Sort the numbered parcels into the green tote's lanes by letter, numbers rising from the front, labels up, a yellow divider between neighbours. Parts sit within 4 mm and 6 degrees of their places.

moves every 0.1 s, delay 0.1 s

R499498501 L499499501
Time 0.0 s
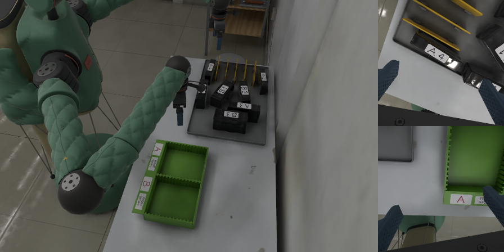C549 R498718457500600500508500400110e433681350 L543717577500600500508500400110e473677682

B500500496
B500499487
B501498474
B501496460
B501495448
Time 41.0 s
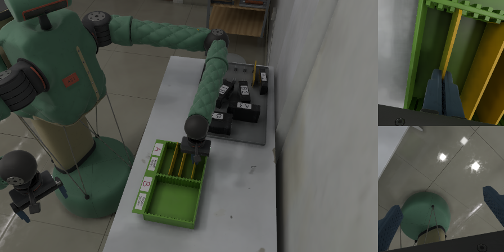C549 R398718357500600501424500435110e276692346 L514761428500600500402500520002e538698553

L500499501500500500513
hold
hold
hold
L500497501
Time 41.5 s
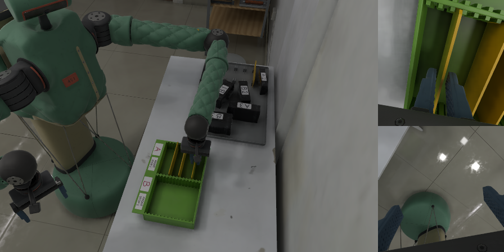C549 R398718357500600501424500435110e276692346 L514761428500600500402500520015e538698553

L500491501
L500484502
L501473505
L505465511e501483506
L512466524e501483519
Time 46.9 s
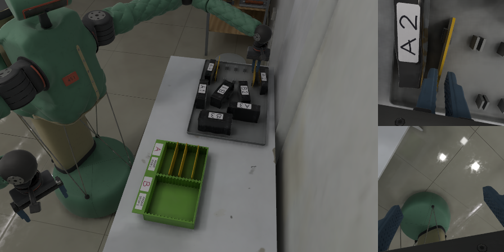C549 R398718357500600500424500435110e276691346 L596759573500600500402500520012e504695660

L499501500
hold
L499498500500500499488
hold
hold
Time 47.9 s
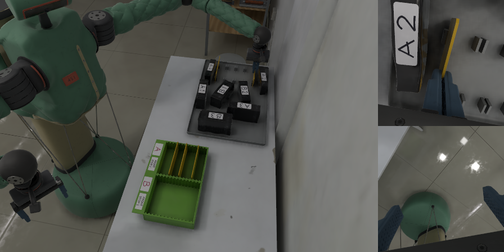C549 R398718357500600500424500435110e276691347 L596759573501600500402501520002e504695660

L499460500
Re505499498 L498451499e504489495
L496447495e506486493
L487456480
L478469464
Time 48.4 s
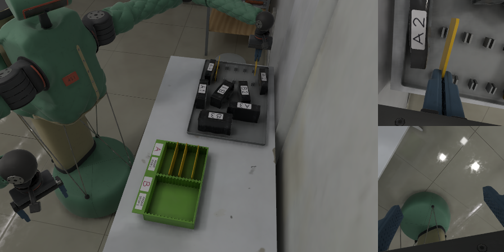C549 R398718357500600500424500435110e276691346 L595738572501600499402501520002e504691660

L473483454
L471492452
L470496451500500501500
L470497451e518498477
L470498451e518496476
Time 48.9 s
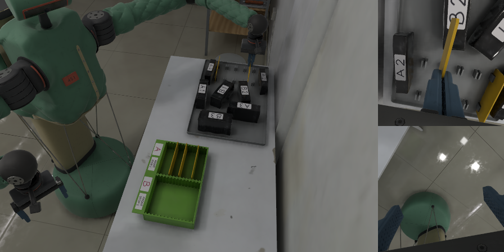C549 R398718357500600500424500435110e276691346 L581732548500600500402500520002e510689653

L469498451e519495473
L470499452
L470499451
L470498451
L470499451
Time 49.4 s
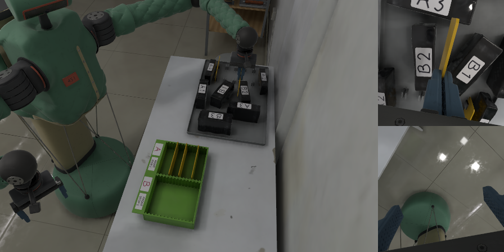C549 R398718357500600500424500435110e276692346 L566732523500600500402500520002e518688641

L471499452e520497463
L470499451e520495460
L471498453
L470499453
L470499452
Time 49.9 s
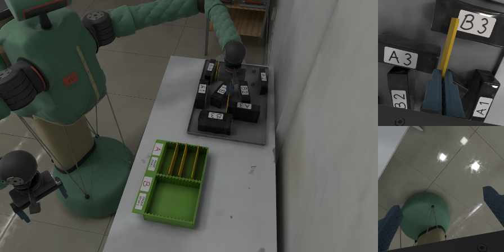C549 R398718357500600501424500435110e276692347 L551732497500600500402500520002e527686624

L471499453e516497454
L471499452
L471498452
L471499452
L471498452e510499447
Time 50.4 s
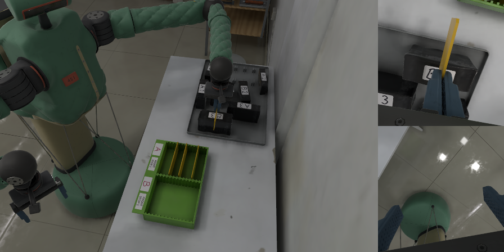C549 R398718357500600501424500435110e276691347 L536732472500600500402500520002e535685601

L470499452e508497446
L471499454e505496446
Re505499498 L471499453
L471498453
L470496452
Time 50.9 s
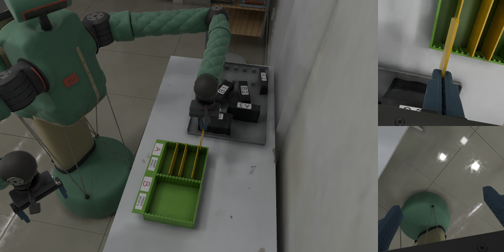C549 R398718357500600501424500435110e276692346 L520732446500600500402500520002e538683575

L471500454
L471499452
L470499451
L471498453e490500444
L470499453e487499442
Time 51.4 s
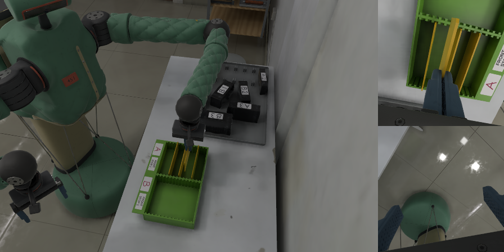C549 R398718357500600501424500435110e276691346 L505732421500600500402500520002e537683547

L470500452e485501443
L471503453e483504444
L473508455e482508447
L475512460e482509453
L482516471
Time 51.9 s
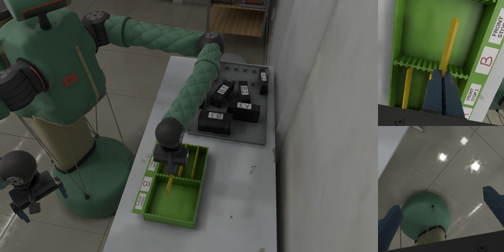C549 R398718357500600501424500435110e276691346 L491735397500600501402500520002e529682520

L488519482
L495514493
L498508499
L500502501
hold
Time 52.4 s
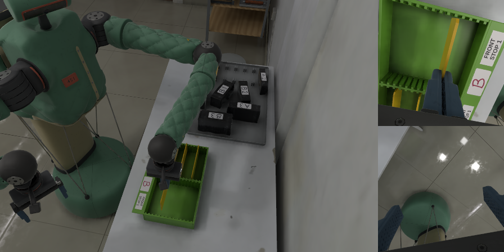C549 R398718357500600500424500435110e276691346 L487742390500600500402500520002e525686511

L499499501
hold
hold
hold
L500498503
hold
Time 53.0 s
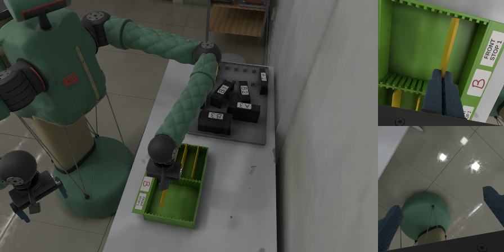C549 R398718357500600501424500435110e276691346 L486742390500600500402500520002e525687510

L500498503
hold
hold
hold
L499505501
L499512502
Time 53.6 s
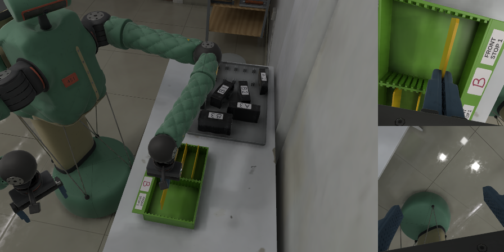C549 R398718357500600501424500435110e276691346 L487742390500600500402500520002e525687511

L499515502
L500513501
L500512501
L499512501
L499519501e498510496
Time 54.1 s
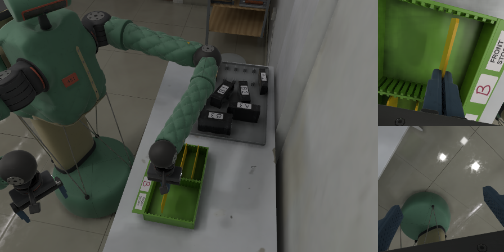C549 R398718357500600500424500435110e276691346 L487749390500600501402500520002e525691511

L500528502e499517498
L501526502
L500521502
L500517503
hold
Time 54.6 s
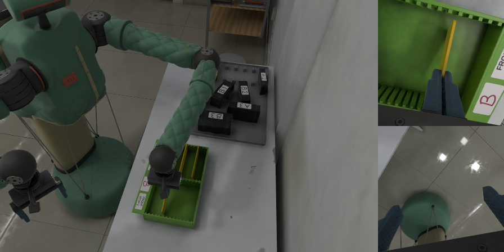C549 R398717357500600500424500435110e276691346 L486756390500600500402500520002e525694510

L501517503
hold
L501516503
L500511503
L500505503
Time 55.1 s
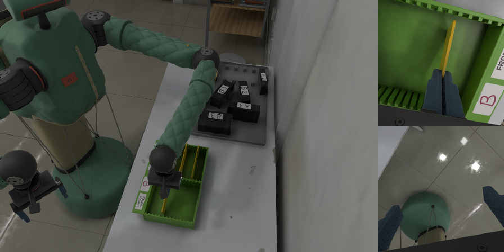C549 R398718357500600501424500435110e277691346 L486756390500600500402500520002e525694510

L500498502498500500500
L500491502496500500500
L499485501493500501500
L499482500491500502500
L498484500491500502500
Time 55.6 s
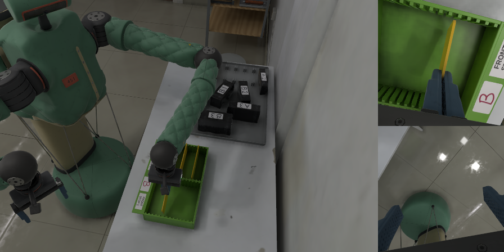C549 R398718357500600501424500435110e276691346 L486753390499600494402500520002e526694513

L499486499491500501500e503501507
L499487498491500501500e503501507
L500486498491500502500
L499487499491500502500
L499485499491500502500
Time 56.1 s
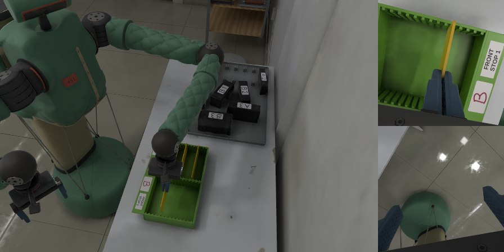C549 R398718357500600501424500435110e276692346 L486746388496598478402500520002e529694520

L499488500493500502500
L499491500495500501500
L499496500497500500500
hold
L500499501
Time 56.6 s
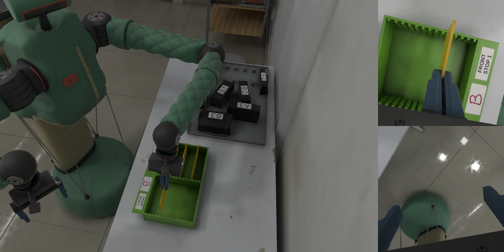C549 R398718357500600501424500435110e276692346 L486742388494595469402501520002e531696524

hold
L500499501
L500503501500501501500
L500509501
L500513501
L500514501
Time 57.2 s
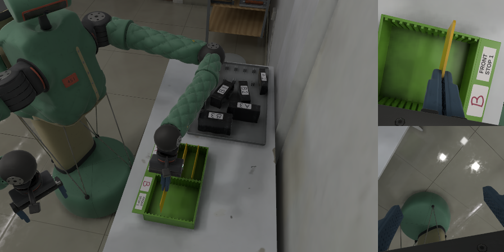C549 R398718357500600501424500435110e276692346 L486745388493595469402499520002e531697524

L499512502
L499510502
L499510502
L500512501e498509497
L500518501e498509497
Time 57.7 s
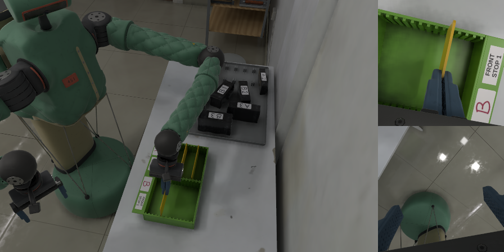C549 R398718357500600501424500435110e276692346 L486752388493595469402500520002e531701524

L500520501
L500519502
L500512501
hold
hold
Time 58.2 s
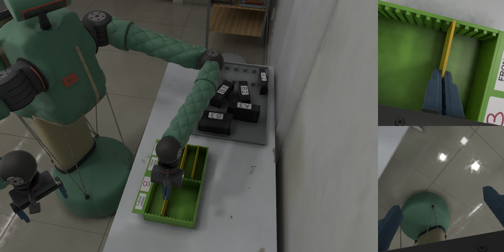C549 R398718357500600501424500435110e276691346 L486761387493595469402499520002e531706525

L500499502
hold
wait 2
L499499501500500500513
hold
hold
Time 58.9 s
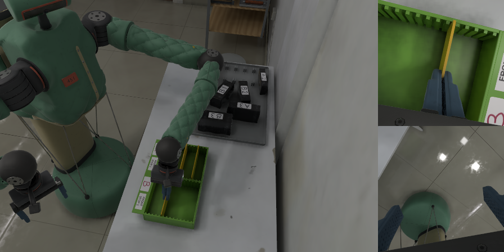C549 R398718357500600501424500435110e276691346 L486761388493595468402500520002e531706525

hold
hold
hold
L500494502
L500488501
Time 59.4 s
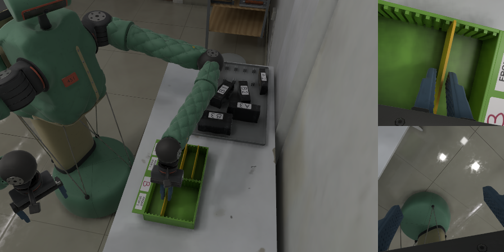C549 R398718357500600501424500435110e276691346 L486761388493595469402500520015e530706525

L501477503
L503467506
L511464517500500500503e505482511
L520469531502499500500
L528477542502499500504
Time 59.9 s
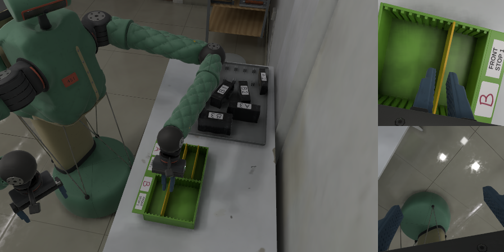C549 R398718357500600501424500435110e276691346 L489748392493595469402500520018e532700528

L532486548503499500500
L532494549503499500500e509497543
L531497548503499499500e507497542
L532499549503499499505e506497545
L532500549503499500500
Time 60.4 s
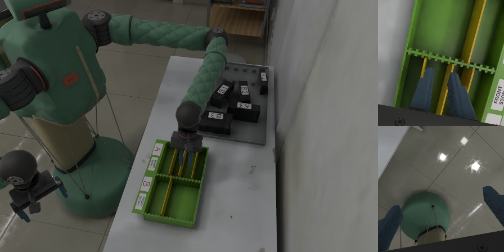C549 R398718357500600501424500435110e276691346 L505743416495596473402500518025e538696551

L533499549503499500500
L533498549503499500500
L533499550503499500505e499499542
L533500549503499500500e498497543
Re504498498 L532499548503499499500
